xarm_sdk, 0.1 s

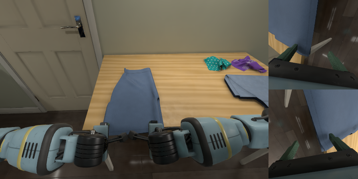R 453 -77 778, 54 0 -84, 84 0 54, 100. L 445 120 777, 53 2 -85, -85 0 -53, 100. Base. Head 0 43. Camera 208 0 1285, 73 0 -68, 0 -100 0
right.set_servo_cartesian([453.5, -76.5, 778.0, 147.6, 0.1, 90.3])
right.set_gripper_position(774)
left.set_servo_cartesian([445.3, 120.2, 777.4, -147.9, 1.0, -89.4])
left.set_gripper_position(772)
base.move(0.0, 0.0, 0.0)
head.move(0.0, 43.0)

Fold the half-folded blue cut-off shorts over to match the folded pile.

right.set_servo_cartesian([460.5, -76.6, 780.1, 138.3, 0.1, 90.2])
right.set_gripper_position(641)
left.set_servo_cartesian([452.6, 120.4, 778.3, -138.4, 0.9, -89.5])
left.set_gripper_position(645)
